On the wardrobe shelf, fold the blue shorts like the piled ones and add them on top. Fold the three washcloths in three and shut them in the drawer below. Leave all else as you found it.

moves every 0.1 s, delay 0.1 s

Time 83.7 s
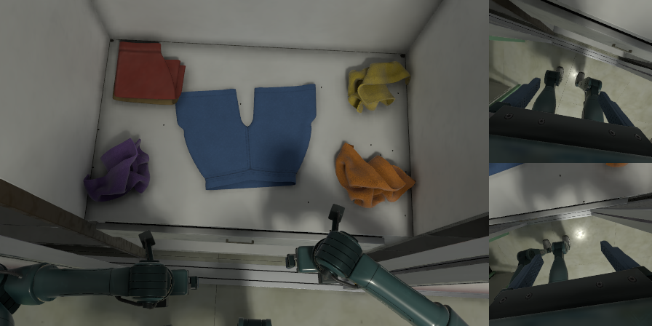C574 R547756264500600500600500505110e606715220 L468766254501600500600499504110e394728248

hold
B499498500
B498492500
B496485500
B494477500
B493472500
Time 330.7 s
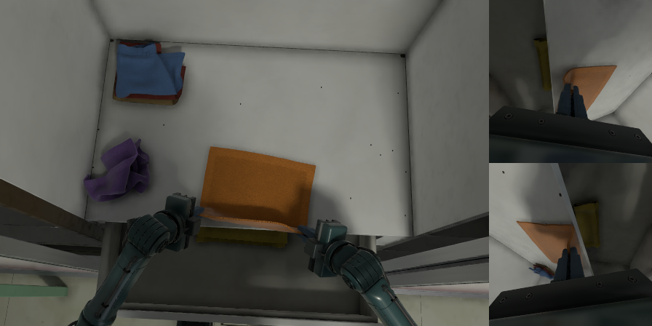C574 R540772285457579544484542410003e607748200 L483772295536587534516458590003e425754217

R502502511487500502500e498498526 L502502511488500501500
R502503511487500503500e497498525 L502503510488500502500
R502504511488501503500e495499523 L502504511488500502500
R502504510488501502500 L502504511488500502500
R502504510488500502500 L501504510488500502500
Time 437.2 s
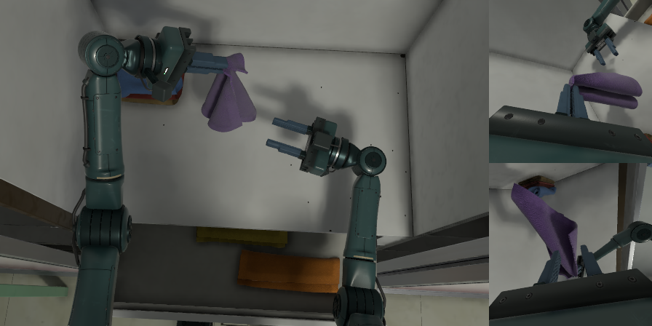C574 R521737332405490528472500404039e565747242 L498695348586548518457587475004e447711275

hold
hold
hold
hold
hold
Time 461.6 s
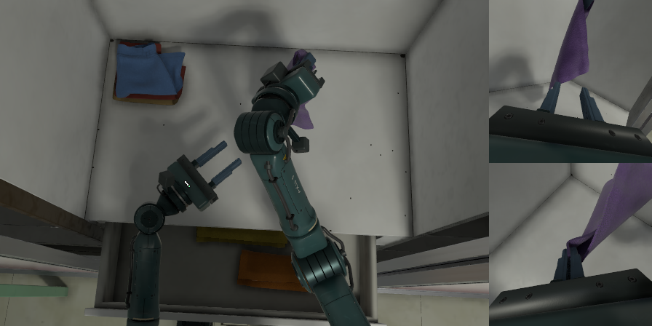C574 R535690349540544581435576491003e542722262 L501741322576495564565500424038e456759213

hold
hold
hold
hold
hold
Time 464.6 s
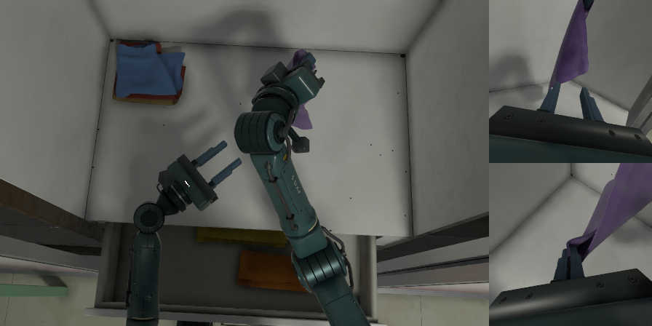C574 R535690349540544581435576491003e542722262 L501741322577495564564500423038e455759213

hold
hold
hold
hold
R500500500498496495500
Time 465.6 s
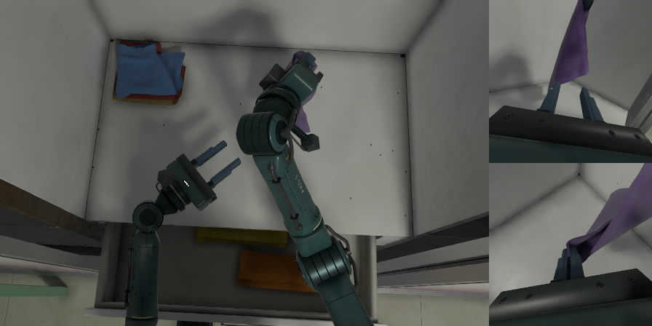C574 R535690349538544582451584478003e545722263 L501741322577495563563500423038e455759213

R500500500492491487500
R500499500492491486500e511496505 L499500500500501500500
R499499500493491486500 L499500499500501500500
R499500500493491487500 L499499499500501500500
R499500500493490487500 L499500500500501500500
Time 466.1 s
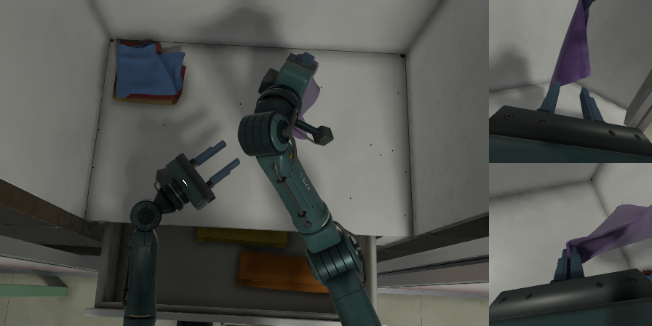C574 R534690349536545582479589461003e549720265 L500741322578495562562500422038e454759214

R500500500493491487500 L499500500500501500500
R500500500493491487500 L499500500500501500500
R499500500493491486500 L499499500500501500500
R499500500493491486500 L499500500500501500500
R499500500493491487500 L499500500500501500500
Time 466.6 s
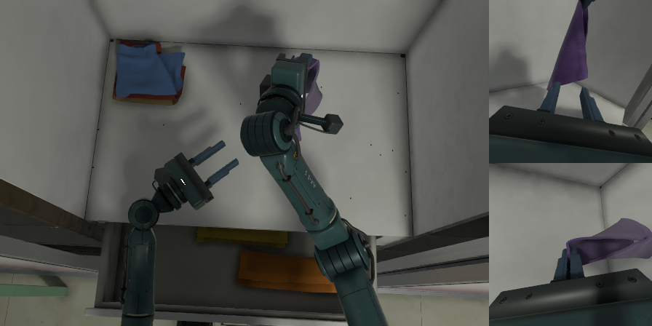C574 R534690349534546582508585449003e553719266 L500741322579495561561500421038e453759214

R499499500493490487500 L499500500500501500500
R500499500494490486500e512496504 L499499500500501500500
R500500500494489485500 L499500500500501500500
R499500500494489486500 L499500500500501500500
R499499500494489486500 L499500500500501500500
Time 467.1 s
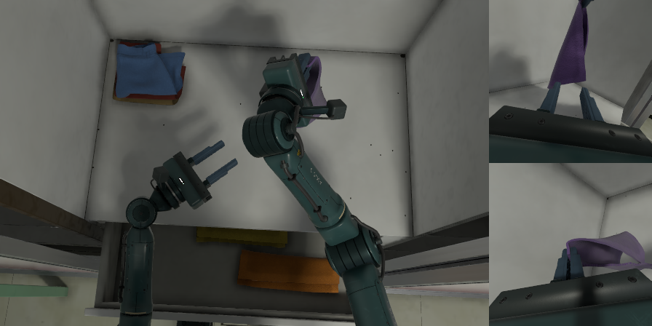C574 R534690349532547582539573444003e558717268 L499741322581495559559500419038e452759215

R499500500494490486500 L499499500500501500500
R500500500494490486500 L499500500500501500500
R499500500495489486500 L499500499500501500500
R499500500495489486500 L499500499500501500500
R500500500494489485500 L500500500500501500500
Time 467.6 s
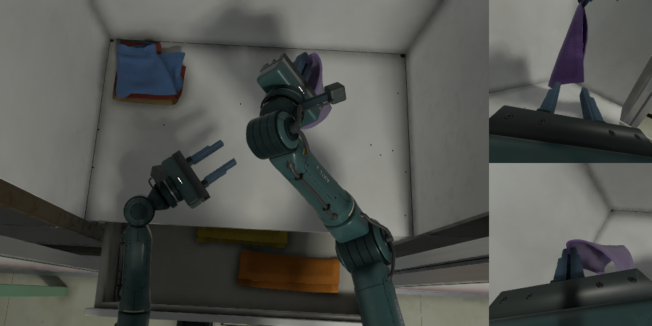C574 R533690349528547583566553447003e562716269 L499741322582495558558500418038e451759216

R499499500494489485500 L500500500500501500500
R499499500495490486500 L499500500500501500500
R499500500495490486500e511492503 L499500500500501500500
R500500501494490486500 L499500500500501500500
R500499501495490487500 L499500500500502500500
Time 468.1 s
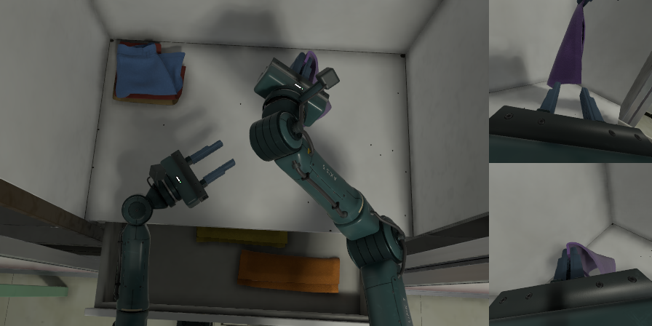C574 R532690349525548584586528458003e567713270 L498741321583495556556500417038e451759217

R499500500496490487500
R499500500496490487500 L499499500500501500500
R499500500496490487500 L499499499
R500499500496490487500 L499499499500501500500
R499500500497490487500 L499500500
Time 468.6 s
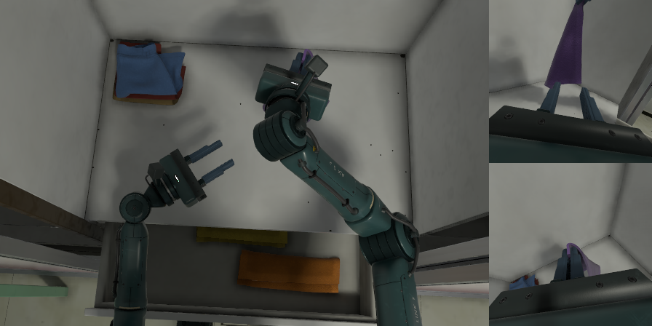C574 R532690349522549585596502473003e571710271 L498741321584495554554500416038e450759218

R499500500497490487500 L499500500500501500500
R499500500496491487500 L499500500500501500500
R499499500496491487500 L499500500500501500500
R499500500496490487500 L499500500500501500500
R500500500497490487500 L499500500500501500500
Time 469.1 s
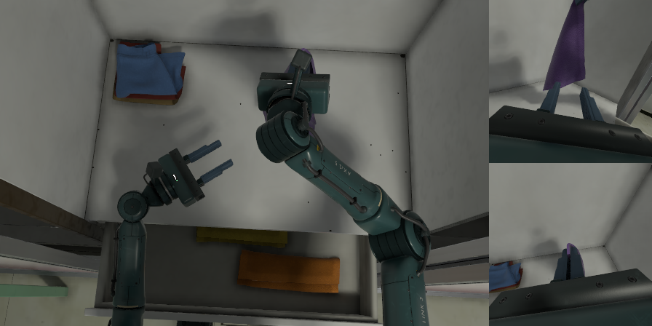C574 R532690349520549585597477491003e575707272 L497741321585495553553500415038e449758218

R500499500497490487500 L499500500500501500500
R499499500496490487500 L499500500500501500500
R499499501496491487500 L499500500500501500500
R500500501496491487500 L499500499500501500500
R500500500497491487500 L499500499500501500500
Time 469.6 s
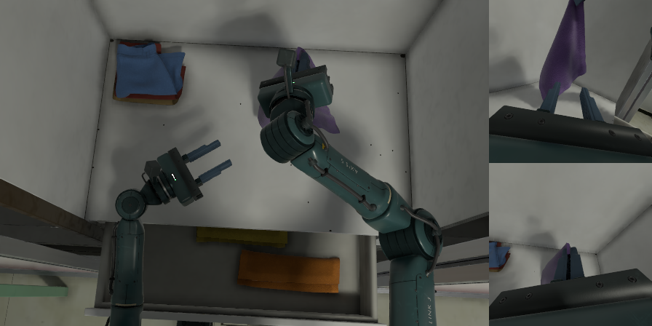C574 R531690349516550585589455509003e579704272 L497740321586495551551500414038e448758219

R500500500498494492500
hold
hold
hold
hold
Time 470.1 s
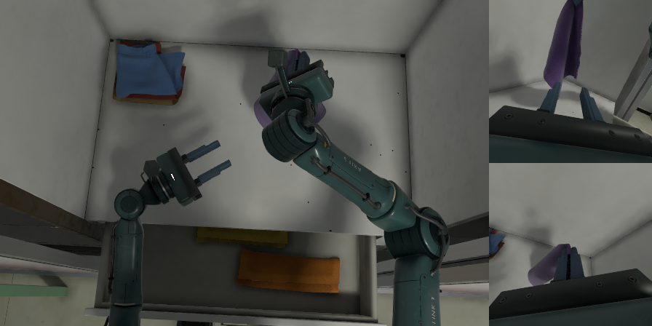C574 R531690349515550585581445518003e580702272 L497740321586495550550500414038e448758219

hold
hold
hold
hold
R499500499e490513498
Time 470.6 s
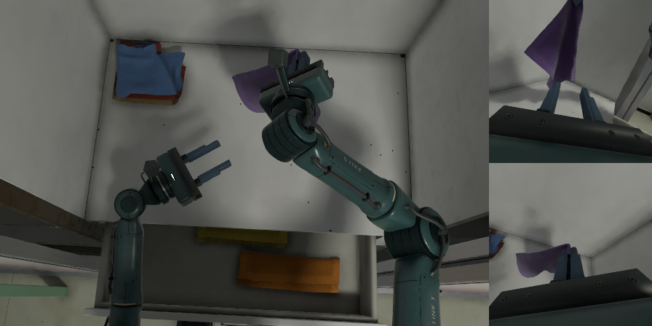C574 R531690349515550585582445518003e580702272 L497740321586495550550500414038e448758219

Re479525496
R499502500e473529494
R500501500500500499500e471526493
R500501500e469523492
R500501499e468522490
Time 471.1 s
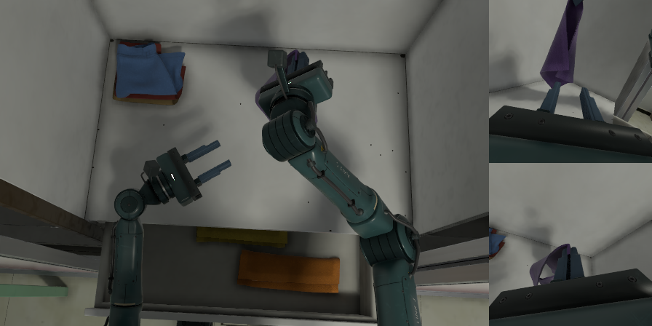C574 R531690349515550585582445518003e570713270 L497740321586495550550500414038e448758219

Re467518490
R499501500500500500500e477511493
Re490504497
R500500500
hold
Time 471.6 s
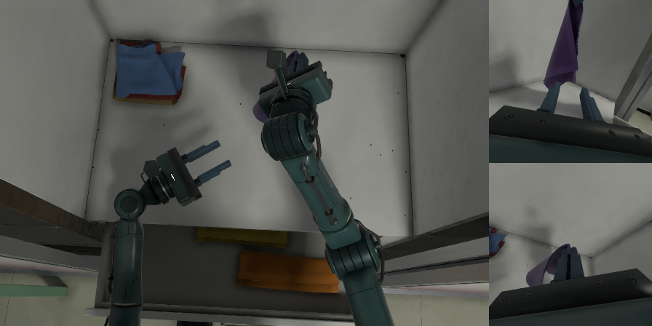C574 R531690349515550585582445518003e557720266 L497740321586495550550500414038e448759219

hold
hold
hold
hold
hold
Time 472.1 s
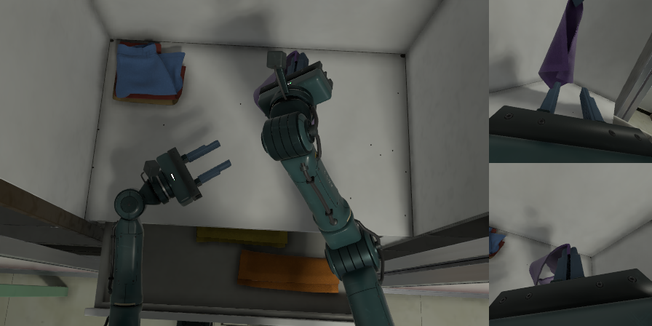C574 R531690349515550585582445518003e557720266 L497740321586495550550500414038e448759219

hold
hold
hold
hold
hold
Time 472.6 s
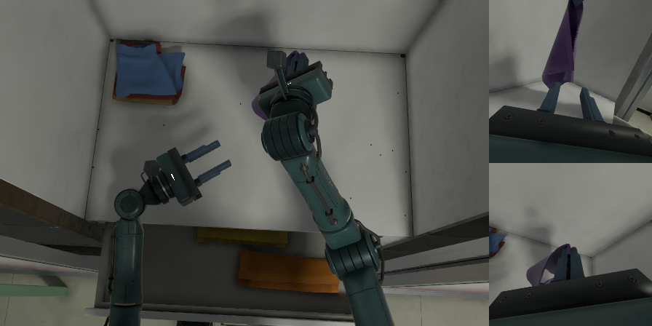C574 R531690349515550585582445518003e557720266 L497740321586495550550500414038e448759219

hold
hold
hold
hold
hold
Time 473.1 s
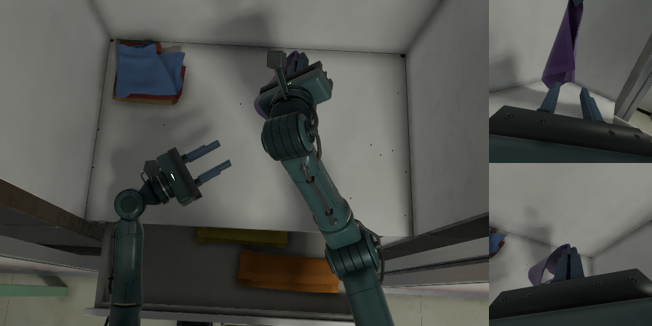C574 R531690349515550585582445518003e557720266 L497740321586495550550500414038e448759219

hold
hold
hold
hold
hold
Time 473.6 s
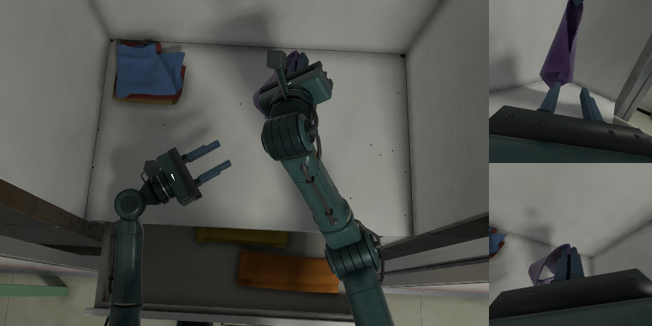C574 R531690349515550585582445518003e557720266 L497740321586495550550500414038e448759219

hold
hold
hold
hold
hold
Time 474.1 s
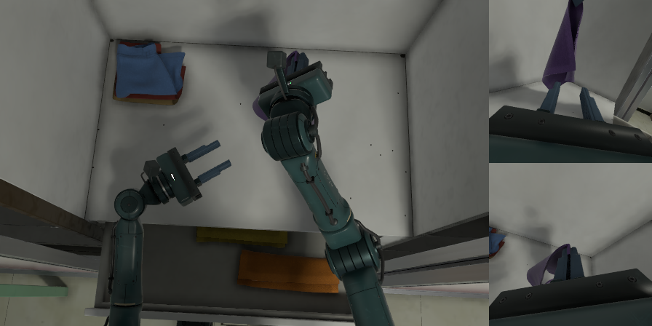C574 R531690349515550585582445518003e557720266 L497740321586495550550500414038e448759219

hold
hold
hold
hold
hold
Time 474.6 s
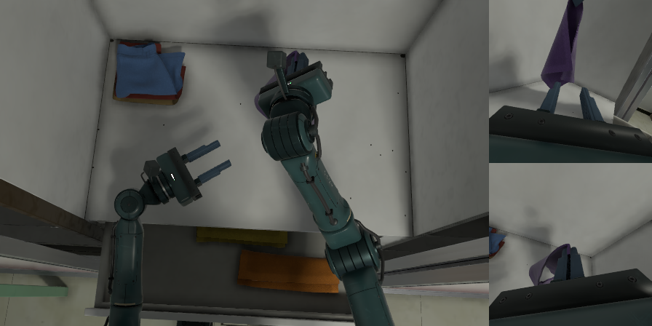C574 R531690349515550585582445518003e557720266 L497740321586495550550500414038e448759219

hold
hold
hold
hold
hold
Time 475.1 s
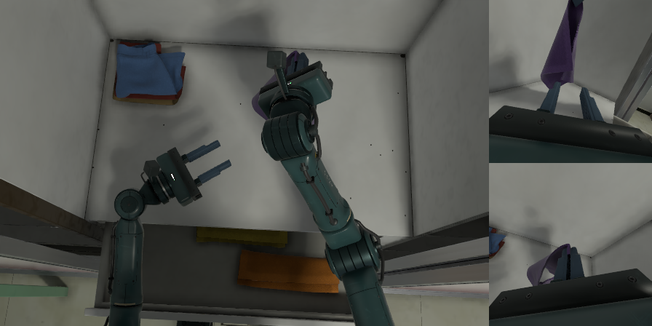C574 R531690349515550585582445518003e557720266 L497740321586495550550500414038e448759219

hold
hold
hold
hold
hold
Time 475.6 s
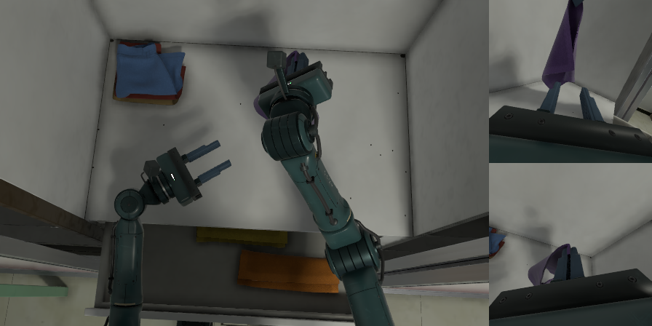C574 R531690349515550585582445518003e557720266 L497740321586495550550500414038e448759219

hold
hold
hold
hold
hold
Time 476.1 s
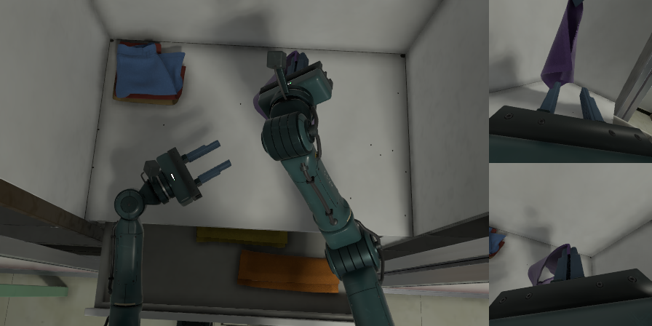C574 R531690349515550585582445518003e557720266 L497740321586495550550500414038e448759219

hold
hold
hold
hold
hold
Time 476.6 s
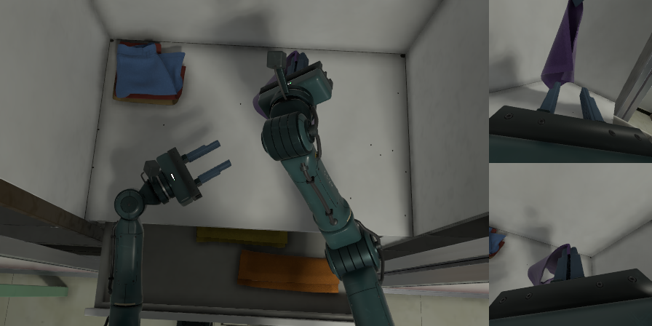C574 R531690349515550585582445518003e557720266 L497740321586495550550500414038e448759219

hold
hold
R500499499500498499500 L503500502500502499500
R500498498500497499500 L505501503500504499500
R500498497500496500500 L507501504501504498500
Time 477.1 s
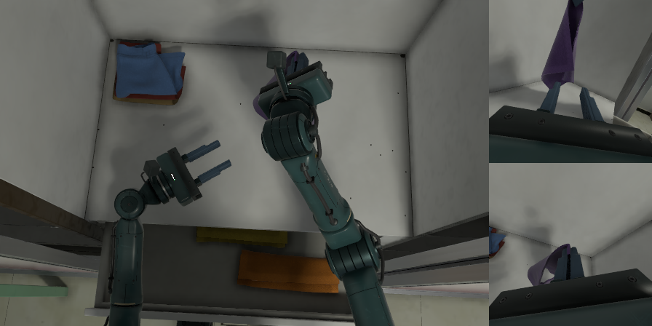C574 R531690349515550585581445518003e558720266 L497741321587494550550500413038e448758220

R500498497500496500500 L506502504501504498497
R500498497500496500500 L507501504501505498497
R500498497500497500500 L506501504500504499500
R500498497500497500500 L506502503500504499500
R500498497499496500500 L506502503501504499500
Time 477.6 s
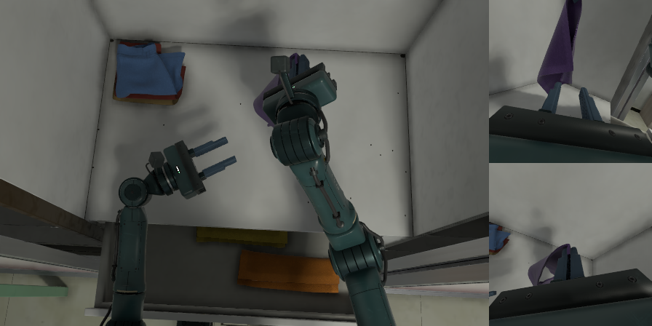C574 R531689347509550586580444524003e559721266 L500741323590491542543499410035e449757225

R500498497499496500500 L507502504501504498500
R500497497500496500500 L507501504501505498500
R500497497500496500500 L506502504500505498500
R500498498500497500500 L506501504500504499500
R499498497500497500500 L506502504500504499500
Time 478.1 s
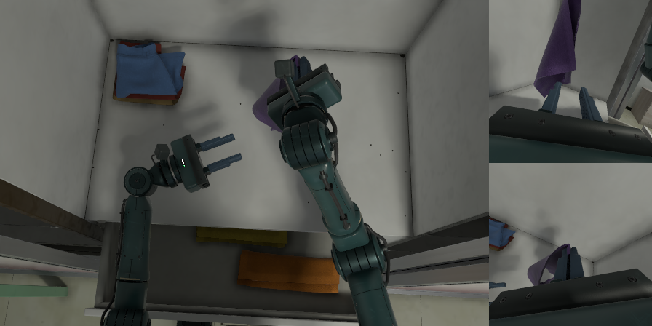C574 R531688345503550586578444529003e560722266 L504742325593488535535500406035e450755231

R499498497500496500500 L506501503501504498497
R500498497500496500500 L506502504501504498500
R500498497500496500500 L506502504501504499500
R500498497500496500500 L506501504500504499500
R500498497500496500500 L506501503500504498500
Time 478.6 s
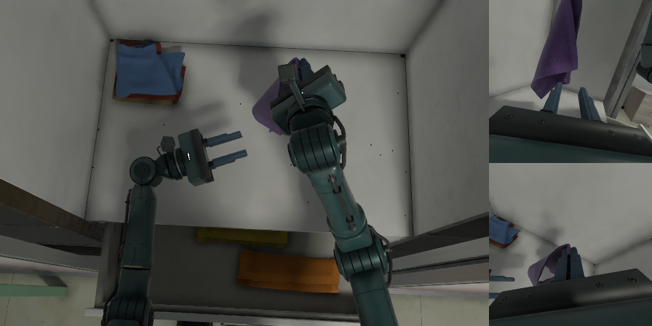C574 R531687344498550587576444534003e562722266 L507743328595485528528500404032e452753237

R500498497500497500500 L506502504501504498500
R500498498500497500500 L506502504501504499500
hold
R500499499 L501501500500501500500
L500500500
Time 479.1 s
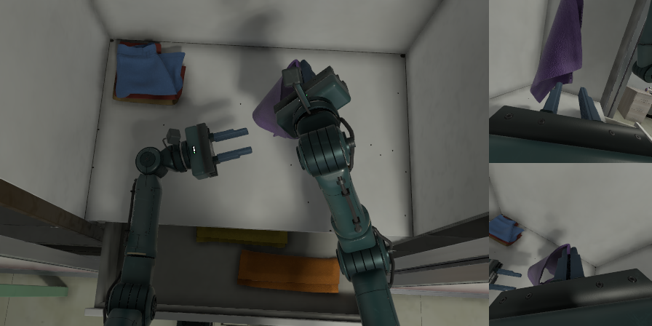C574 R531686343493550586574444538003e563722265 L510744329596482521521500402032e453750243

hold
hold
hold
hold
hold
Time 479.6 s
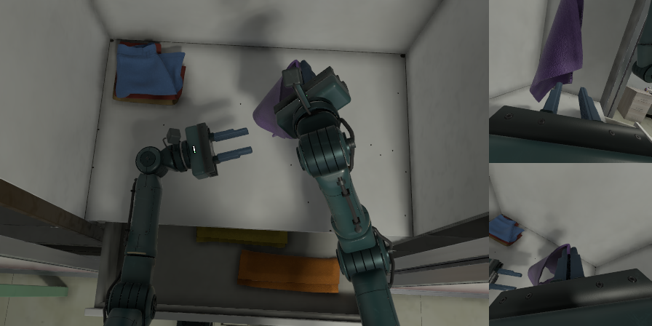C574 R531686342493550586574444538003e563722265 L510744329596482521521500402032e453749243

hold
hold
hold
hold
hold
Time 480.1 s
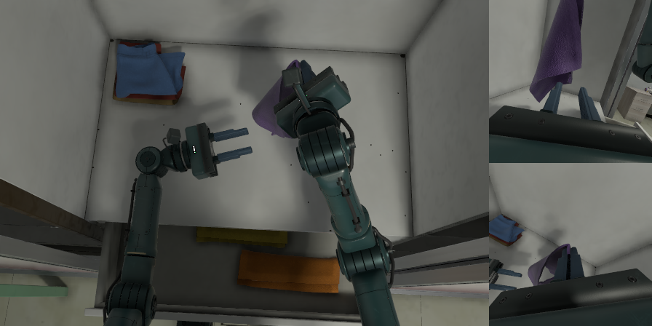C574 R531686342493550586574444538003e563722265 L510744329596482521521500402032e453749243

hold
hold
hold
hold
L508499501
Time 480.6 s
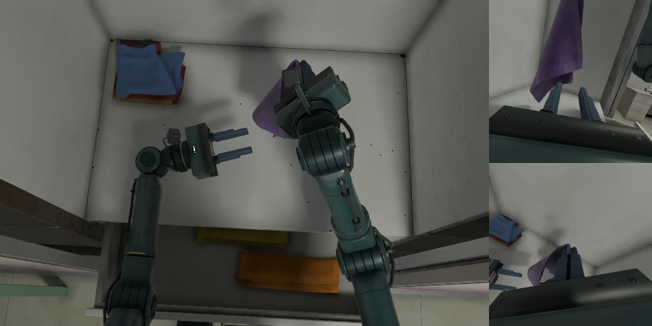C574 R531686342493550586574444538003e563722265 L510744329596482521521500402032e453749243

L516498503
L519498504
L518498504500500500497
L516497503
L515497503
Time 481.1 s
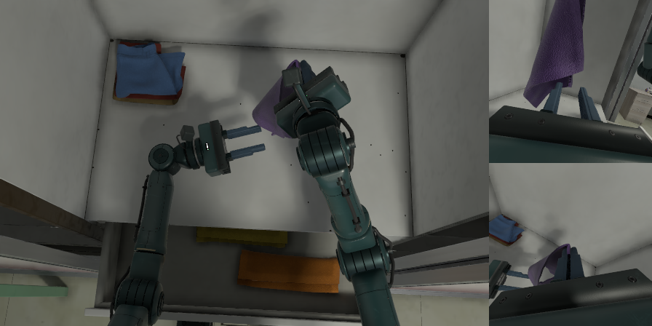C574 R531686342493550586574444538003e563722265 L518743331596482521521500402029e457748245

L514498503
L513498503
L512498503
L512497503
L511497503
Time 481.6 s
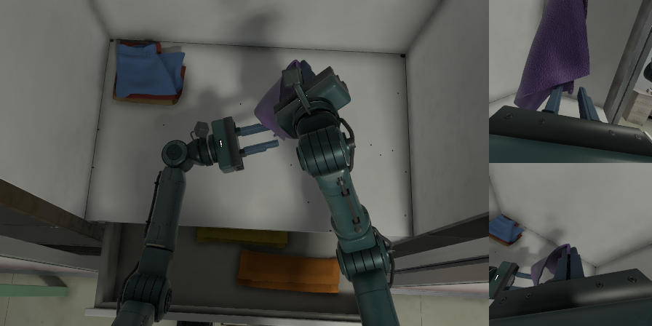C574 R531686342493550586574444538003e563722265 L525741333596482521521500402029e461746247

L509498502
L505499501
hold
hold
hold
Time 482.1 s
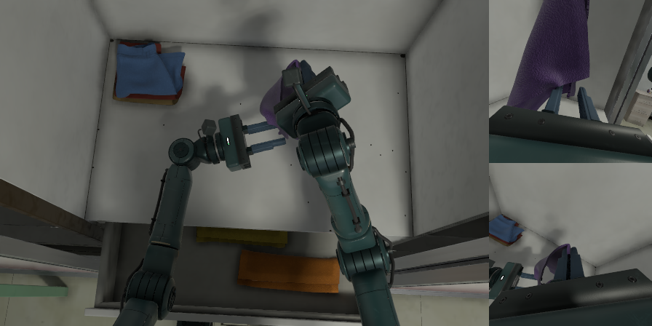C574 R531686342493550586574444538003e563722265 L528741333596482521521500402029e463745248

hold
hold
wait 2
L502500501500500500493
L503500501500500500487
L504500501
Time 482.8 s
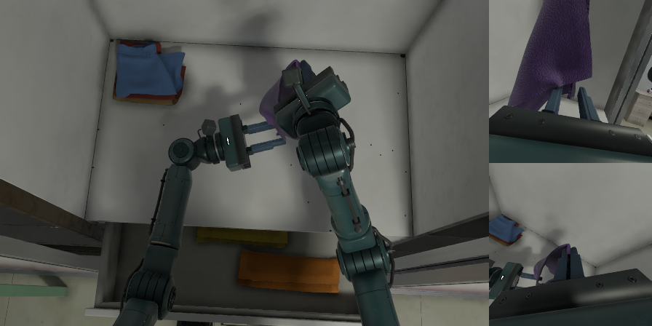C574 R531686342493550586574444538003e563722265 L528741334596482521521500402027e463745248

L503501501
hold
hold
hold
L500500500500500500492
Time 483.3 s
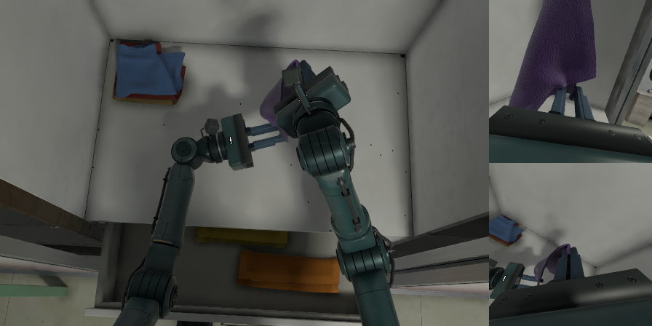C574 R531686342493550586574444538003e563722265 L529741334596482521521500402016e464744249

L500500500500500500492
L500500500500500500493
hold
hold
L500500500500500500495
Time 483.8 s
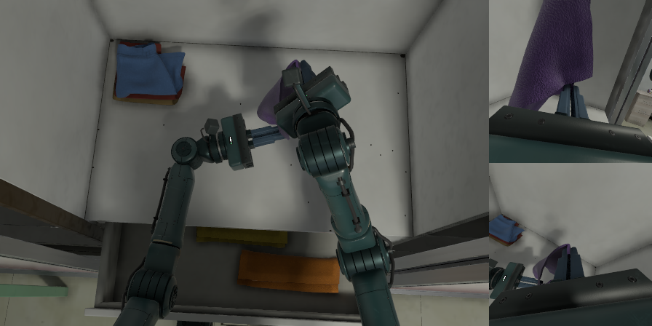C574 R531686342493550586574444538003e563722265 L529741334596482521521500402004e464744249

hold
hold
hold
hold
hold
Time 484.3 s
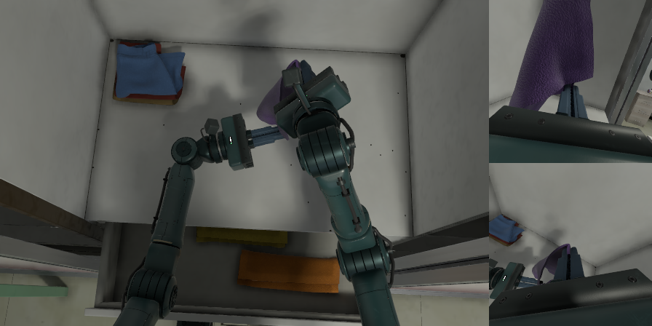C574 R531686342493550586574444538003e563722265 L529741334596482521521500402003e464744249

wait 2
R500500500498503506500 L499500501501500501500
R501501500497506511500 L498500501501499503500
R501501501497508513500 L498499501501499503500
R502502500497509513500 L497499501501499503500
R502502500496509513500 L497499501502499503500
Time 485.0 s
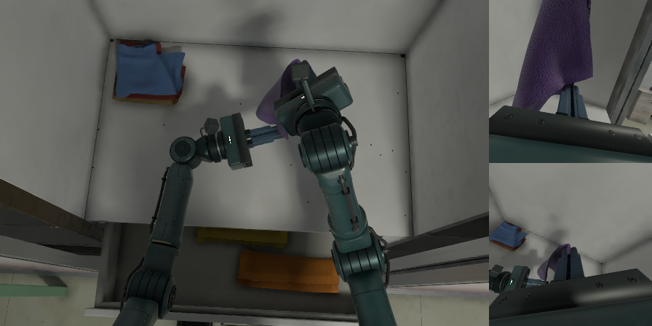C574 R531686343493552585583455534003e560723265 L529741334596485522522502402003e463745248

R502502501496509514500 L496499501502499503500
R503501501497509514500 L496499502501499503500
R503502501497509513500 L496499502501499503500
R503502501497509513500 L495498502502499503500
R503502501497509513500 L495498502502499503500
